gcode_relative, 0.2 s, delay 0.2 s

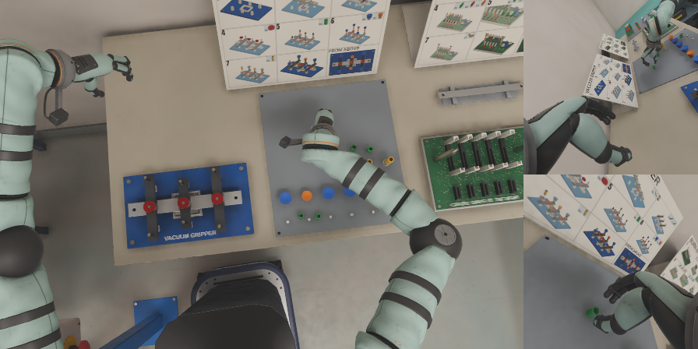R 572 -309 50, 0 0 -100, 87 -50 0, 30, tips 13 18 104, 20 60 105, 5 61 105. L 662 122 296, 0 0 -100, -49 87 0, 50, tips 13 -8 105, 20 -71 106, 5 -71 106. Base. Camera 308 -125 1042, 17 -2 -99, -15 -99 0

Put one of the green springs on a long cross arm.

T1 G91 G1 X-0.3 Y0.1 Z-14.0 A-0.5 B0.1 C0.0 S30.0
